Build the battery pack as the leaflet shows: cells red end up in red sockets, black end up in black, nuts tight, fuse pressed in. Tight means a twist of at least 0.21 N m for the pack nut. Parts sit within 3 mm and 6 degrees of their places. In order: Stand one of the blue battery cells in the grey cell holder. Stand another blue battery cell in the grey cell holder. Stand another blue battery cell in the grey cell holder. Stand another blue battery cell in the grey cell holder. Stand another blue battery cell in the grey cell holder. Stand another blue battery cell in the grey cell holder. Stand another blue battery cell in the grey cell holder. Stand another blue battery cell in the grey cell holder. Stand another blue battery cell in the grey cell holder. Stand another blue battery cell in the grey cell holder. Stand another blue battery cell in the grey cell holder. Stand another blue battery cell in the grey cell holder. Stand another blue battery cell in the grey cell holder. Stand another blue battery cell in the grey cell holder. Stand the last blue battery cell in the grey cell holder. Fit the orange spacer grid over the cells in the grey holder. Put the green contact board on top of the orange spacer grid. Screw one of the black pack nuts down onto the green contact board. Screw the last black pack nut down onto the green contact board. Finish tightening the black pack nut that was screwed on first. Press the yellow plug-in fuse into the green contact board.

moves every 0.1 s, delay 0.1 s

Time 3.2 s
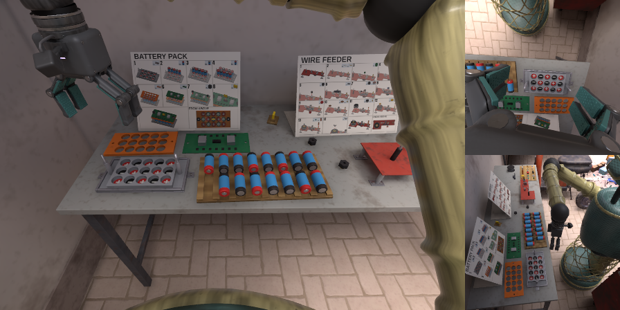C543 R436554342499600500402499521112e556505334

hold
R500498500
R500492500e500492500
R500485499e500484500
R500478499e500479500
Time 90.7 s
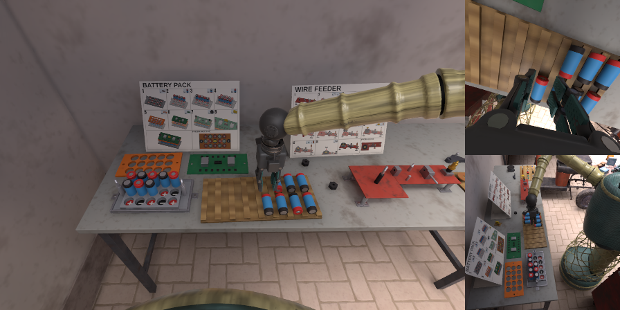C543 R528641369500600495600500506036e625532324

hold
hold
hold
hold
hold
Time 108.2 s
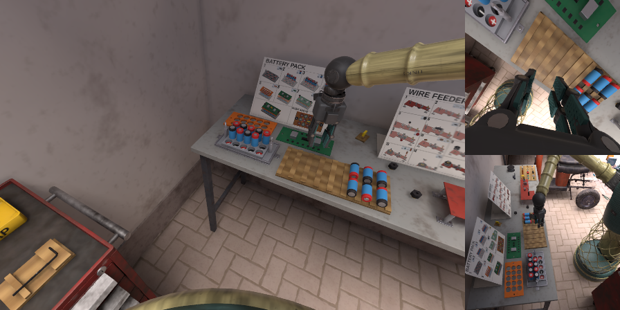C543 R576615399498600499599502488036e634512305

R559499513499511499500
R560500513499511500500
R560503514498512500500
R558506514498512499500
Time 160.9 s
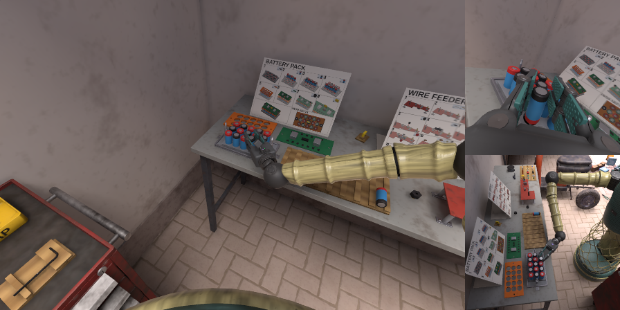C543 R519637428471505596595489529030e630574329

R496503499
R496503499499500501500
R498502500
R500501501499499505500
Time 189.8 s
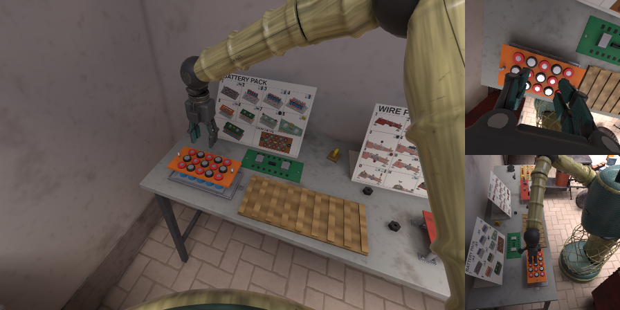C543 R474615400500600500592500462055e558503333

hold
hold
R507501500500500500487
R516502501
R530504503
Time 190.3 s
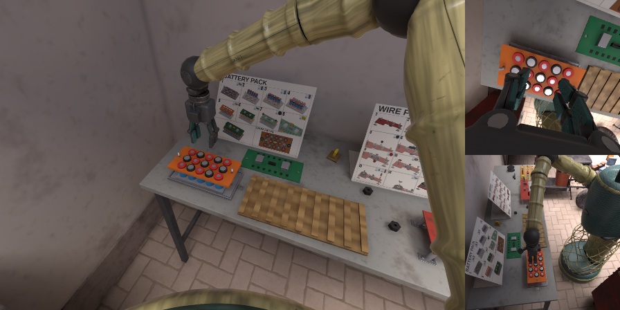C543 R476615400500600500593500462049e561503333

R543506504
R553508505
R558508506
R559508506e540501492
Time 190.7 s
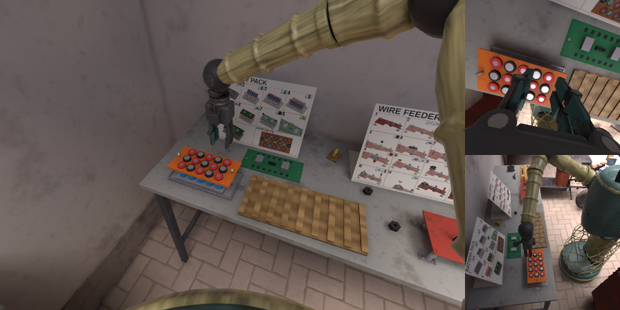C543 R495618402500600500593500462042e577503331

R559507506500499500500e539501490
R560504505
R561502505
R561502505
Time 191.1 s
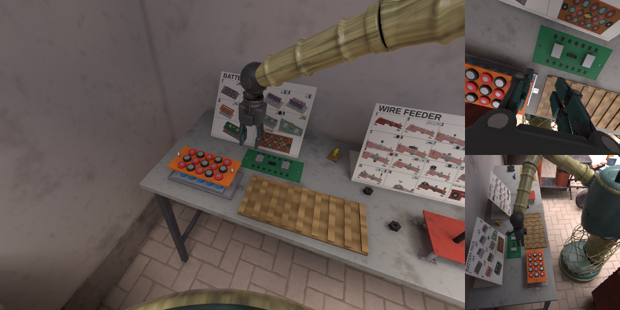C543 R518621404499600500593501463042e590504327

R559504505
R554510505
R547519505
R532530504
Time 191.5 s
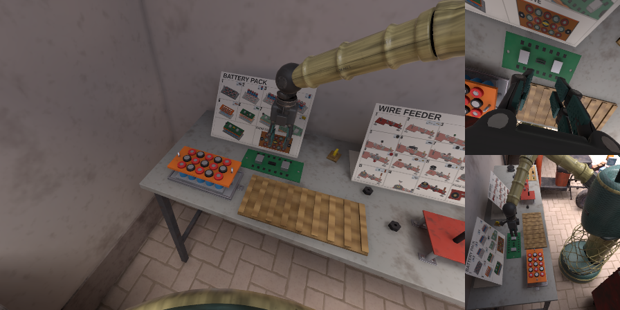C543 R544623406499600500593501463042e607507322

R519537502
R507538500
R502534500e494513511
R500525500e493509509
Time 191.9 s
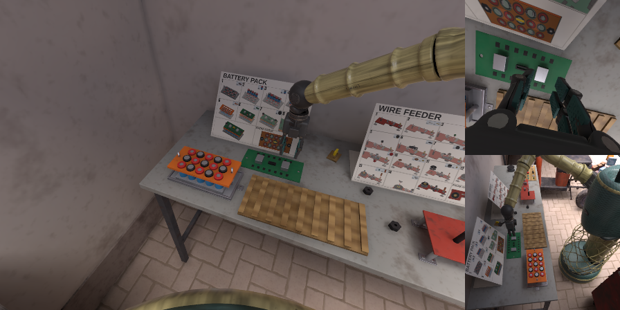C543 R554640407500600500593500463042e611516326

R499514500e497506505
R499506499
hold
R499500500
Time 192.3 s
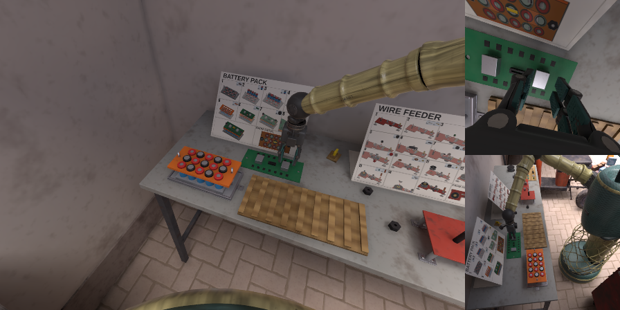C543 R554646407500600500593500463042e610518327

hold
hold
R500499500
hold
hold
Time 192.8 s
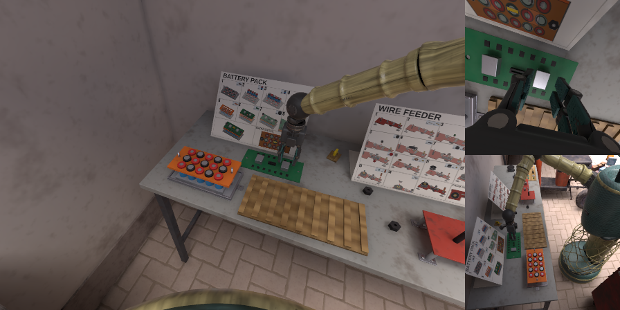C543 R554645407500600500593500463042e610518327

R499506500
R498512500
R498513500499499500500
R498511501
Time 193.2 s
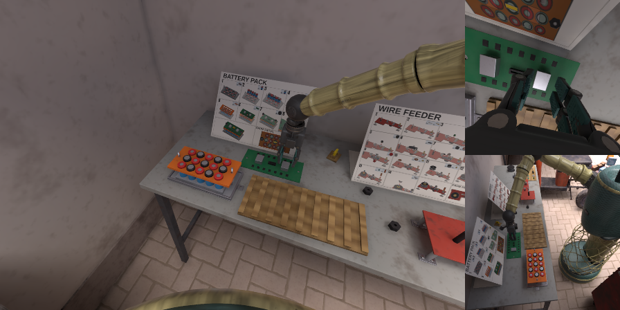C543 R553649407500600500593500463042e610521329

R498512500
R499513499
R500510500
R500507500
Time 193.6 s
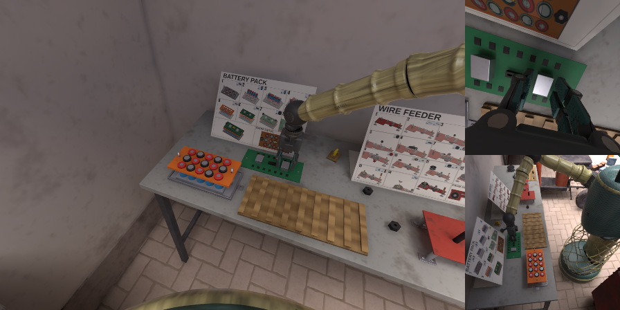C543 R553654407500600499593500463042e609524330

hold
hold
R499500500500500500472
hold
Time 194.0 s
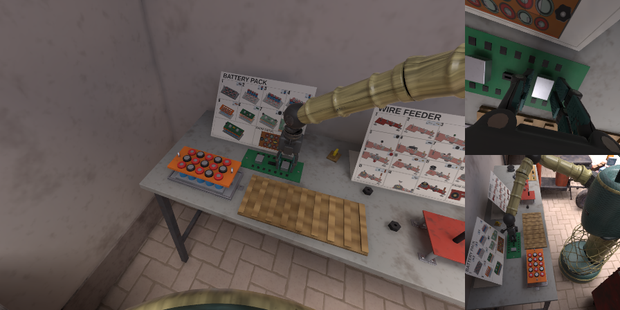C543 R553655407500600499593500463042e609524331

hold
hold
hold
hold
R500488500
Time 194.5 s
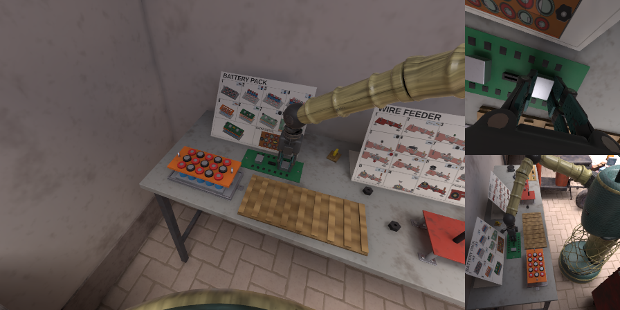C543 R553656408500600499593500463029e609524331

R500474500
R499460500501500500500
R498452499
R494449499
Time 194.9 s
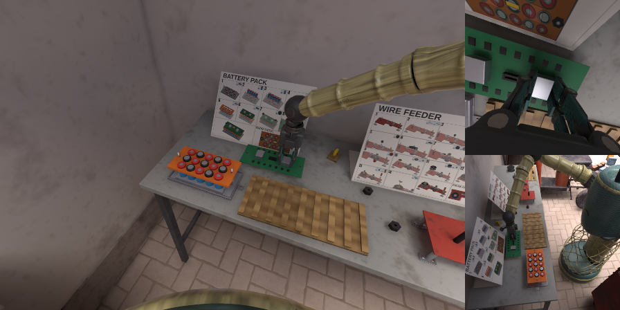C543 R553646407500600500593500464029e610519328

R486449497
R474454494
R462462491e480476495
R454476489500501500500
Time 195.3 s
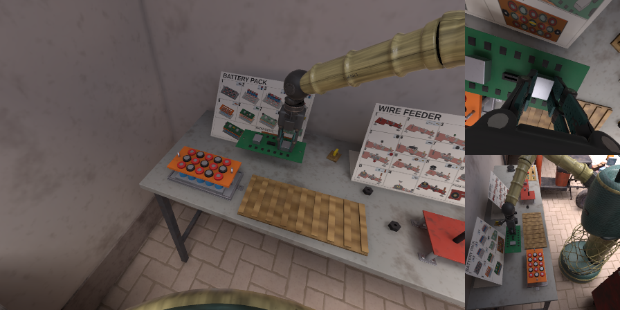C543 R547625406500600500593500464029e608508322

R450488488
R450496487
R450499487
R449499487
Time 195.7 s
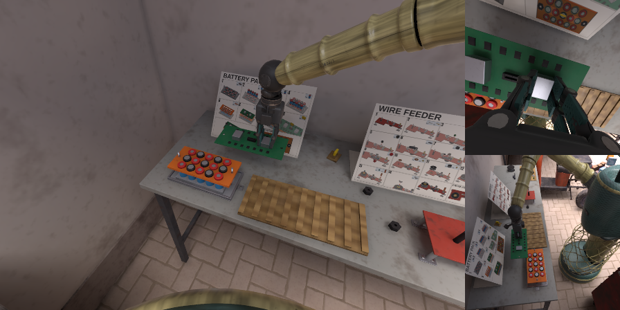C543 R526618401501600500593499463029e596501323

R449499487
R450500487
R451503487
R455513488500501501500e465502509
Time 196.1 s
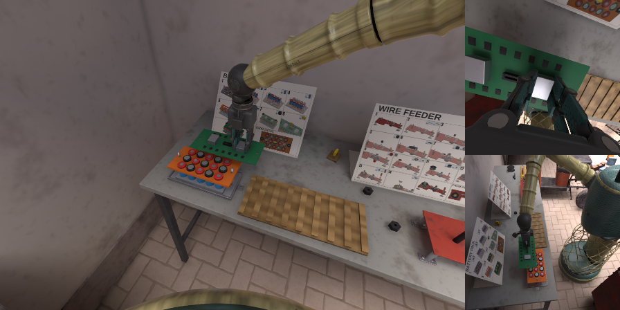C543 R504619395501600500593499463029e581499327

R460521490
R471516493
R482506495
R493499497
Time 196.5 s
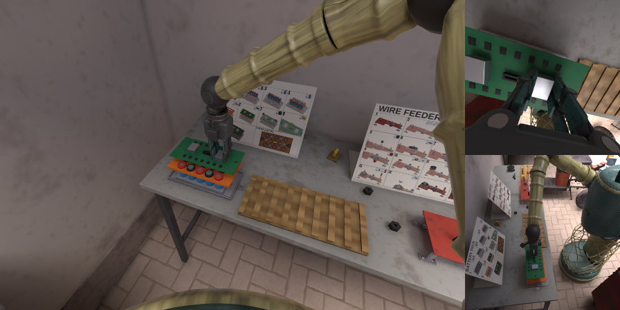C543 R486626390501600499592499462029e566502331

R498498498
R499498500501500501500
hold
hold
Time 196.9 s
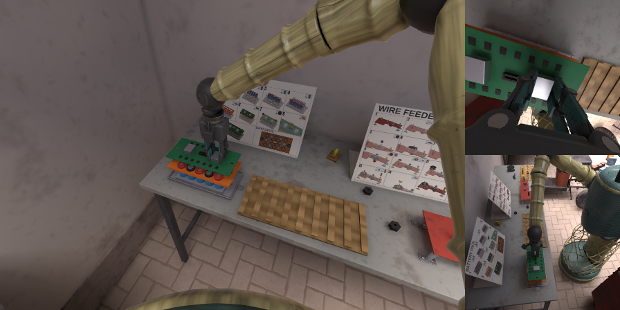C543 R485626390500600500592500462029e566502331

R501499500
hold
hold
R500501499500500501500
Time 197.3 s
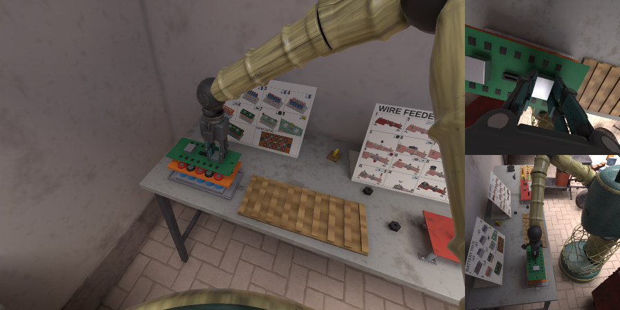C543 R485626390500600500592500462029e566502331

R500504499
R500508499499500501500
R500509499
R500506499
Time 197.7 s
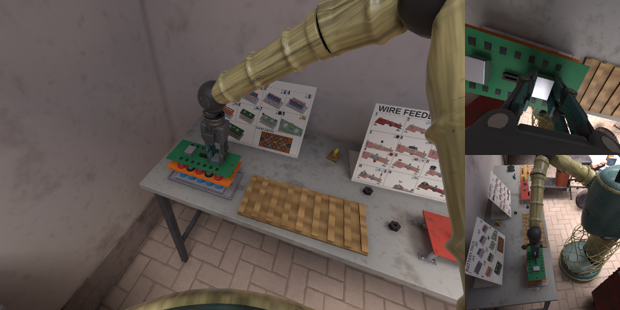C543 R485629390500600499592500462029e566503332

R500502499
R500501499
R500503499
R500503500
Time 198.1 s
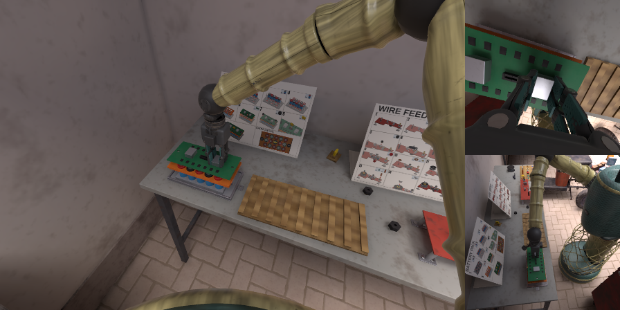C543 R485631390500600499592500462029e566504333

R500502500
hold
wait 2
R500500500
R500502500
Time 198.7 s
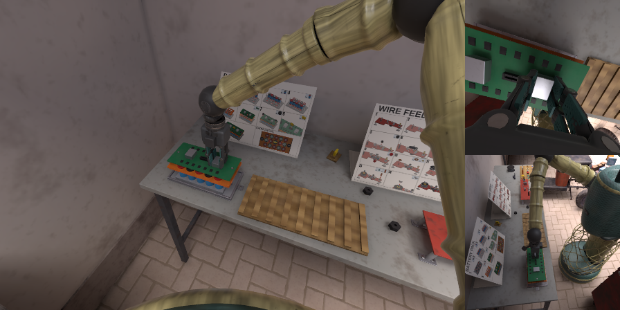C543 R485632390499600499592500462029e566505334

R500505499
R500507499
R500506500
R500504500
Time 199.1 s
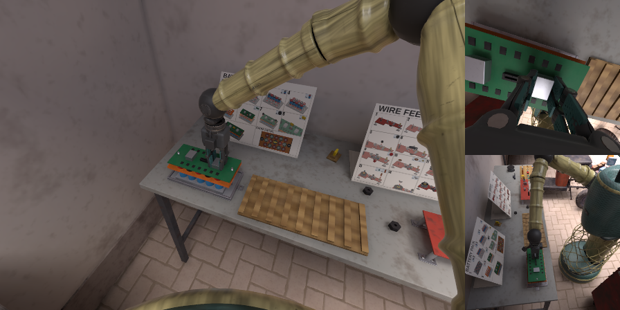C543 R485635390500600499593500462029e565507335

hold
hold
R500502500500499500513
hold
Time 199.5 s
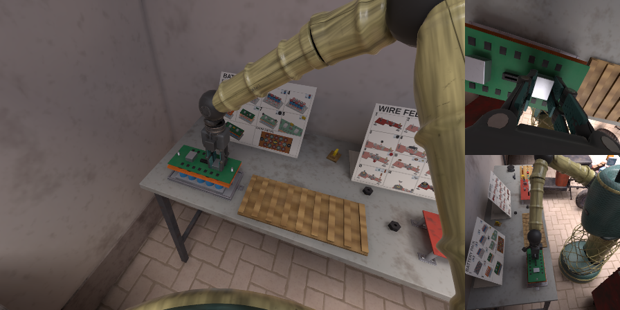C543 R485635390500600499592500462029e565507335

hold
hold
R500496499
R500491499
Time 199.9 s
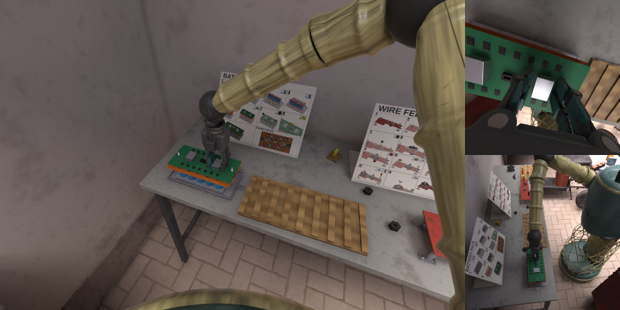C543 R485635390500600499593500463043e565507335

R500482500
R500471500
R500463500
R499461500
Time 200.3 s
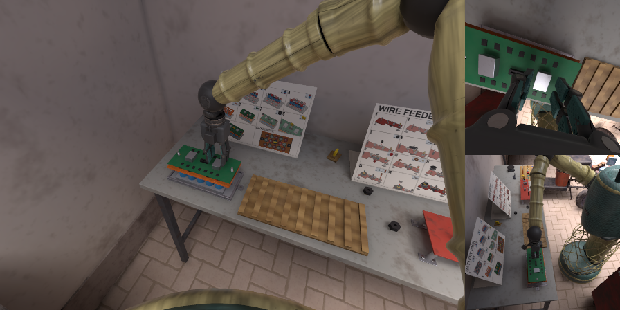C543 R485624390500600499593500463043e568501331

R499467500e504485489
R500478500e502489492
R500488500
hold
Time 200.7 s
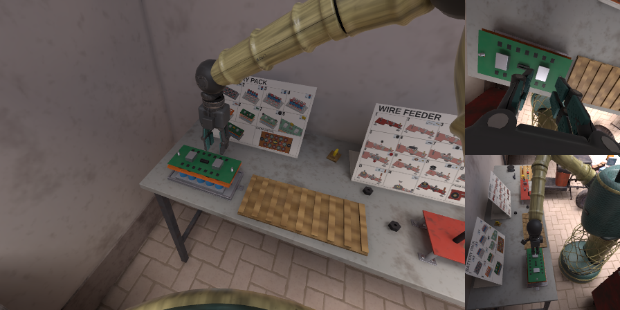C543 R485613390500600499593500463043e569496328

hold
hold
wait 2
R506501498500498500500
R515502495500496500500
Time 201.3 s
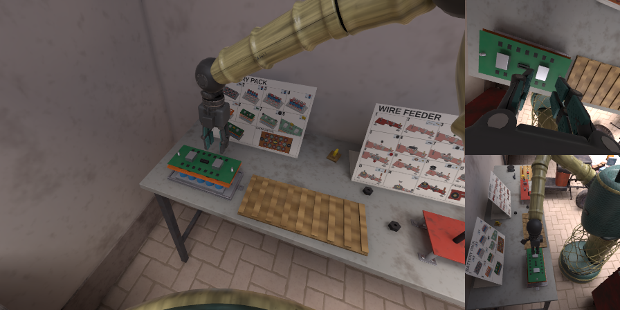C543 R485613390500600499593500463043e569496327

R530503489500492500500
R543505485500487500500
R552506482500484500500
R556507481500483500500
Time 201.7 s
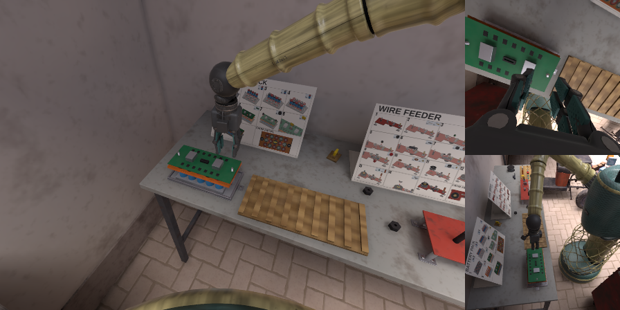C543 R497615385500600499597500475043e581496325

R557507480500482500500
R557507479500482500500e552503478
R559507479500483500500
R558507480499483499500
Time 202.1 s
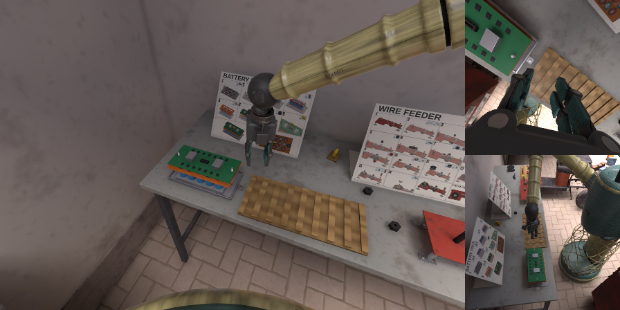C543 R525618376499600501600501505043e611497313

R558508480499482499500
R557507480500482499500
R558506479500483500500
R557504479500483500500
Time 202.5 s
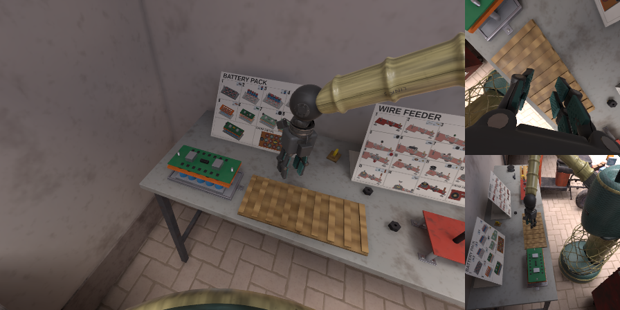C543 R548621368500600501596500528043e628501303

R558502480499482499500
R558501481499482499500
R558500480499483499500
R558499480500483499500
